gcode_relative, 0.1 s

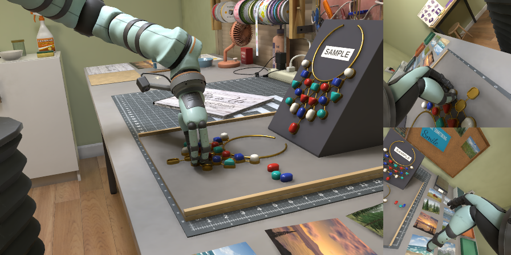R 464 56 325, 0 0 -100, 100 0 0, 81, tips 13 -10 103, 18 89 104, 3 90 105. L 410 248 27, 0 0 -100, -39 92 0, 8, tips 13 -28 105, 18 -49 105, 3 -48 106. Camera 485 -395 286, -11 95 -30, 99 10 -7

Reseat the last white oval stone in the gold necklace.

T2 G91 G1 X0.1 Y0.0 Z0.5 A0.0 B0.0 C0.0 S11.5
T2 M100 (thumb) 0.0 2.6 0.1
T2 M100 (index) 0.1 -1.3 -0.2
T2 M100 (middle) -0.1 -1.6 -0.4
